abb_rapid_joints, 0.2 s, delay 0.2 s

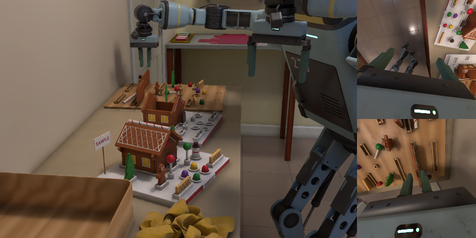R joints 107 71 -77 69 -95 96 -66, 496 -602 119, 0 0 -100, 89 -45 0, 20. L joints 148 58 -100 118 -65 98 -80, 401 272 265, 0 0 -100, 64 -77 0, 110. Torso joints 433. Base. Camera 920 1105 501, -30 -89 -34, -95 32 -1
T_ROB_R: MoveAbsJ [106.9,71.2,-76.5,69.1,-94.7,95.6,-65.8], vmax, fine, tool0;
T_ROB_R: g_MoveTo 20.3;
T_ROB_L: MoveAbsJ [147.8,58.2,-100.1,117.7,-65.5,98.4,-80.5], vmax, fine, tool0;
T_ROB_L: g_MoveTo 110.0;
Set_torso [432.8];
Set_base [0.0,0.0,0.0];

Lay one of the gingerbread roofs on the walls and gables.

T_ROB_R: MoveAbsJ [102.5,71.1,-77.3,68.8,-94.2,90.4,-65.9], vmax, fine, tool0;
